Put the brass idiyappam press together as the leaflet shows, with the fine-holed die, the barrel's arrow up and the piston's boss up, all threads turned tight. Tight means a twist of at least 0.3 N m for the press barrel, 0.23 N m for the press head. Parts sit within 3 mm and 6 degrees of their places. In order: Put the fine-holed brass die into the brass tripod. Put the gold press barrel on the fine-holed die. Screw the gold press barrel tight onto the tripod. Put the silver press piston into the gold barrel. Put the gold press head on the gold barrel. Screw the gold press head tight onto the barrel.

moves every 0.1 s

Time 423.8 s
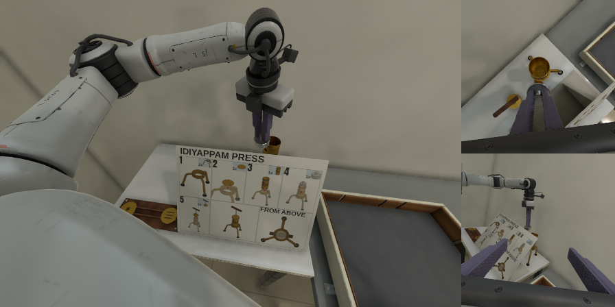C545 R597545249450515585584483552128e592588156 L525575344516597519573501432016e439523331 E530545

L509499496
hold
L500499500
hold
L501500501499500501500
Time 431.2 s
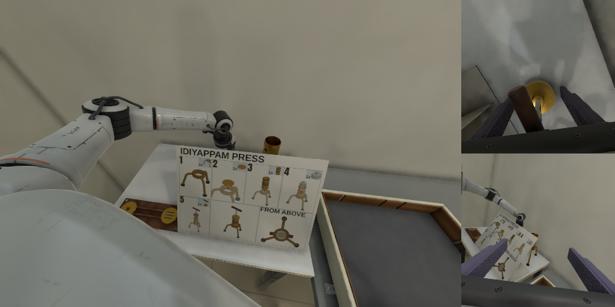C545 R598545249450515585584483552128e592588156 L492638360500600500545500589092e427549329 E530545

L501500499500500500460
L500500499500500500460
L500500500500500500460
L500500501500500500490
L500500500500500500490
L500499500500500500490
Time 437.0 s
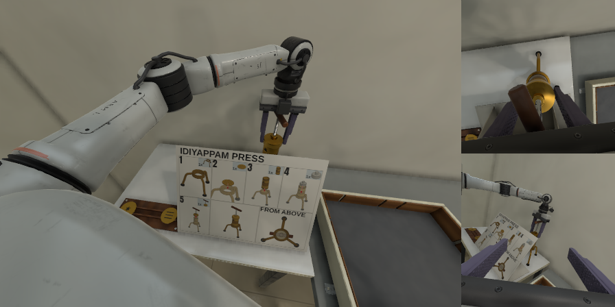C545 R597545249450515585584483552128e592588156 L537589356500600500597500476067e468529329 E530545

L498501500500554500500
L498501500500554500500
L498501500500553500500
L498501500500553500500
L497501500500554501500
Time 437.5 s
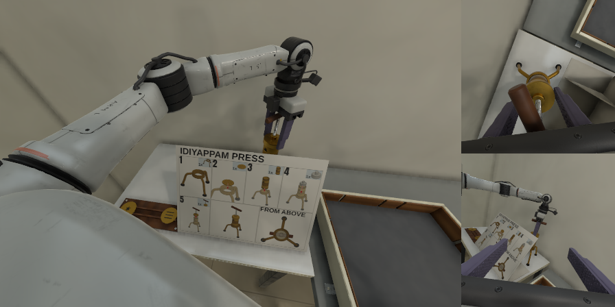C545 R597545249450515585584483552128e592588156 L538589355500600500531500405067e467530329 E530545

L497501500500554501500
L497501500500553501500
L497501501500553501500
L497501501500554501500
L497501501501554501500
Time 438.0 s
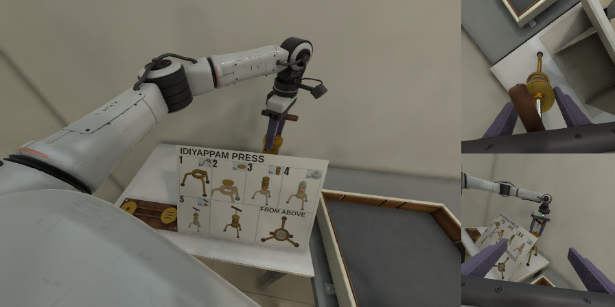C545 R597545249450515585584483552128e592588156 L537589355500600500443500418067e467530329 E530545

L498501501501553500500
L498501501500553500500
L498501502500553500500
L498501502500553500500
L498501502501554500500
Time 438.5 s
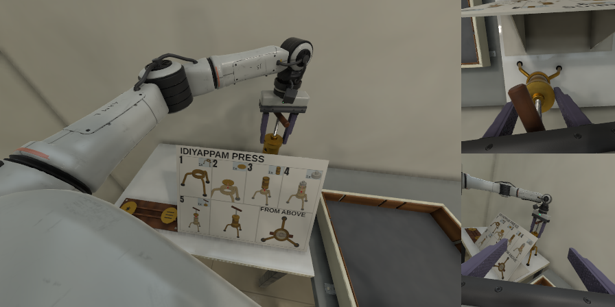C545 R598545249450515585584483552128e592588156 L537589355500600500400500505067e468530329 E530545

L499501502501554500500
L499501502500553500500
L499501502500549500540
L499501501500531500540
L499501501500511500540
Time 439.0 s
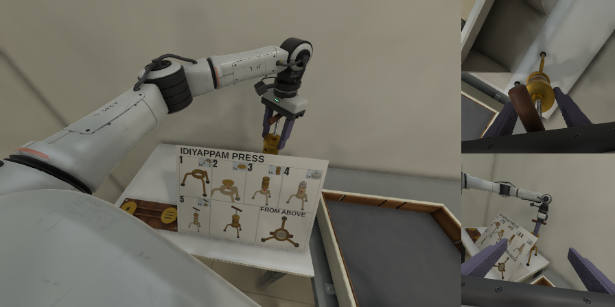C545 R598545249450515585584483552128e592588156 L537589355500600500448500585067e467530329 E530545

L499501501500502500540
L500501500500500500540
L501500500500499500522
hold
hold
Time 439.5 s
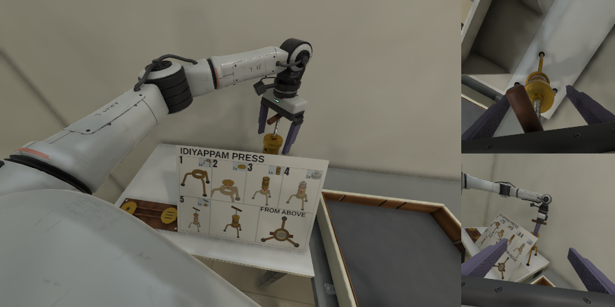C545 R598545249450515585584483552128e592588156 L537589356500600500449500586118e468530329 E530545

hold
hold
L500500500500497500500
L500500500500478500500
L500500500500458500500
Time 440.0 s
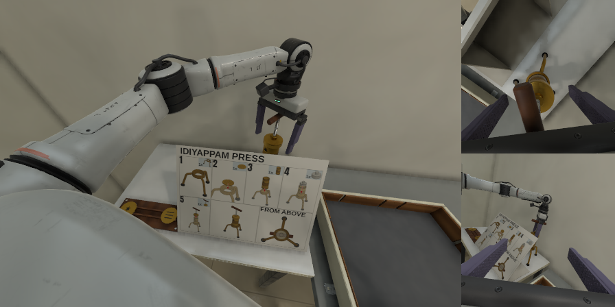C545 R598545249450515585584483552128e592588156 L537589356500600500438500578128e468530329 E530545

L500500500500449500500
L500500500500447500500
L500500500500447500500
L500500500500447500500
L500500500500448500500
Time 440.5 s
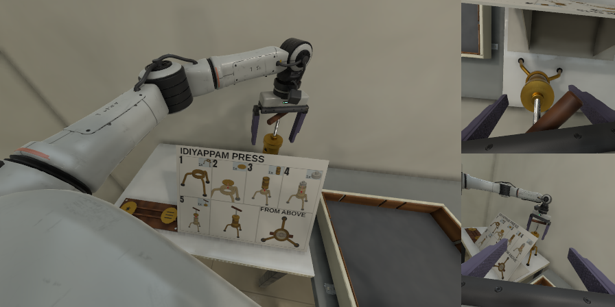C545 R598545249450515585584483552128e592588156 L537589356500600500402500481128e468530329 E530545

L500500500500448500500
L500500500500447500500
L500500500500447500500
L500500499500447500500
L500500499500447500500e499497500
